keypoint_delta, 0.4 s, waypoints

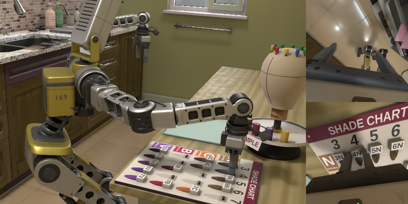R 276 539 1040, 1 100 0, -34 0 -94, 29. L -40 388 1954, 0 100 0, 35 0 -94, 110. Base. Camera 568, 2 31 95, 100 -5 0

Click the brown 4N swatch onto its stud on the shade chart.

R500496500503500511496500492 L499500501501501499501501499 B500500500
